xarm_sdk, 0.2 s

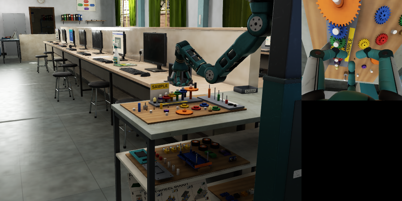R 601 110 893, -1 0 -100, -95 30 1, 24, tips 0 -20 136, 17 10 137, -18 10 136. Base. Camera -960 968 1241, 89 -38 -24, -40 -92 0
arm.set_servo_cartesian([601.5, 110.3, 893.1, 179.3, -0.2, -107.5])
arm.set_gripper_position(137)
arm.move_thumb(0.0, -20.4, 136.4)
arm.move_index(17.4, 10.0, 136.5)
arm.move_middle(-17.5, 10.1, 136.2)
base.move(0.0, 0.0, 0.0)

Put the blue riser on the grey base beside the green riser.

arm.set_servo_cartesian([592.0, 165.4, 887.0, 179.3, -0.2, -102.5])
arm.set_gripper_position(136)
arm.move_thumb(0.0, -20.5, 136.4)
arm.move_index(17.7, 10.0, 136.6)
arm.move_middle(-17.0, 9.7, 136.4)
